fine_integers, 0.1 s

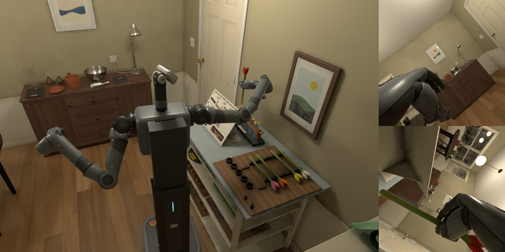R 494 -711 374, 96 -17 -21, 18 98 1, 8, tips 16 35 123, 25 60 124, 6 60 124, -14 42 56. L 215 580 295, 58 -1 -82, -82 1 -58, 45, tips 17 -16 123, 26 -77 124, 6 -77 124, -13 -41 67. Base. Camera -1116 154 1186, 80 -21 -56, -25 -97 0
49367,-71093,37447,1620,17752,-1231,791,1649,3533,12332,2465,5963,12430,560,5985,12407,-1352,4246,5643,21470,57977,29451,-18616,18777,-6001,4506,1679,-1567,12346,2631,-7716,12437,560,-7730,12392,-1315,-4068,6654,0,0,0

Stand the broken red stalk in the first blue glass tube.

49240,-71053,35026,1659,17788,-1271,0,1858,4948,11899,2367,5003,12073,560,5422,12152,-1342,4251,5636,21425,58047,29416,-18620,18776,-6006,4508,1713,-1547,12351,2642,-7685,12435,560,-7660,12381,-1332,-4066,6663,2,-1,1
